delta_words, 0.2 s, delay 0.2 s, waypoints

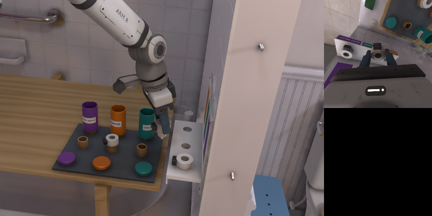R 38 503 781, 23 97 8, -33 0 94, 41. Base. Camera 735, 4 50 86, 100 -7 0

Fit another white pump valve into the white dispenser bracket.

R right 44 up 16 near 19 cw 18 close 10 B500500500
